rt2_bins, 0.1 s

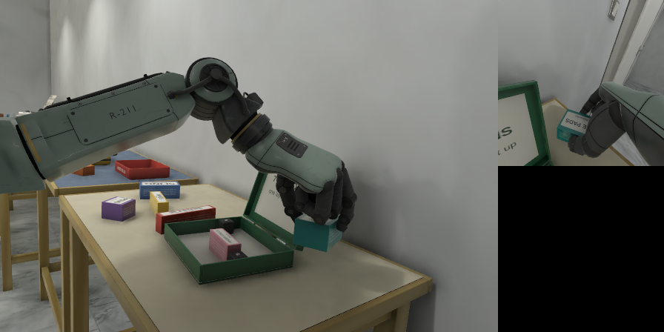R 445 -489 110, 38 -22 -90, -29 -95 11, 30, tips 20 22 149, 20 90 150, 8 54 76, -13 51 68. Base. Camera -100 -488 274, 96 21 -16, 23 -97 7

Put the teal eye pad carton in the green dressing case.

0 130 142 127 128 127 107 222 128 128 128 128 128 128 128 128 128 128 128 128 128 128 128
